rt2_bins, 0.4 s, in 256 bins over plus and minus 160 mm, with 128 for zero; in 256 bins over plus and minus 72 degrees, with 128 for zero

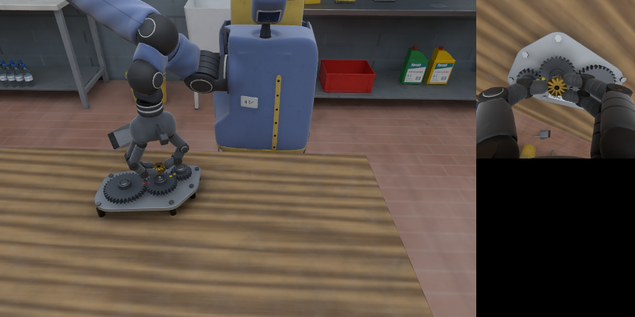R 632 -265 955, 0 -1 -100, 53 -85 1, 23, tips 0 -24 158, 15 21 160, -15 21 160. Base. Camera 1334 2 1546, -79 -7 -61, -8 100 0

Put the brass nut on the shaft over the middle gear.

0 130 128 128 128 128 129 241 128 128 128 128 128 128 128 128 128 128 128 128
